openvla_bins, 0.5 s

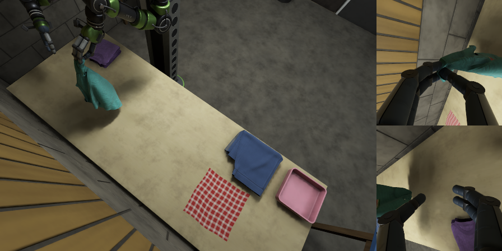R -754 -420 1010, 1 80 60, -66 -45 61, 50, tips 0 -34 145, 12 32 147, -12 33 146. L -448 -275 753, -56 81 17, 11 -13 99, 0, tips 0 10 144, 12 -2 146, -12 -2 147. Base. Camera 1113, 8 -35 -93

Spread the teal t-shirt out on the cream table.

138 125 147 115 137 123 101 128 128 128 128 128 128 128 128 128 126 92 72 93 109 129 0 128 128 128 128 128 128 128 128 128 128 128 128
